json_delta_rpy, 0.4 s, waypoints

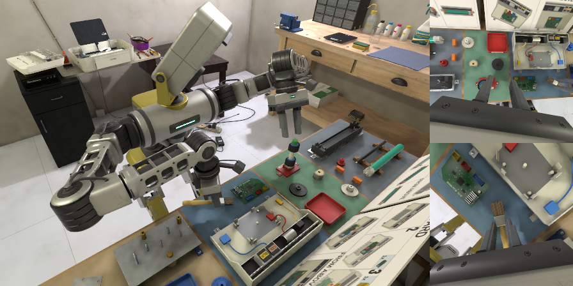R 351 -54 894, 10 17 -98, 84 -54 -1, 21. L 377 211 1038, 45 -12 -88, -26 -97 0, 36. Base. Camera 741 -373 1503, -61 49 -62, 61 79 1

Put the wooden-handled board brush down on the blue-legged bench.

{"right": {"position": {"x": 2.3, "y": -2.8, "z": -25.8}, "rotation": {"roll": 0.9, "pitch": -1.1, "yaw": 2.0}, "grip": 0.00}, "left": {"position": {"x": 0.2, "y": 0.2, "z": -0.2}, "rotation": {"roll": -0.3, "pitch": -0.2, "yaw": -0.3}}}
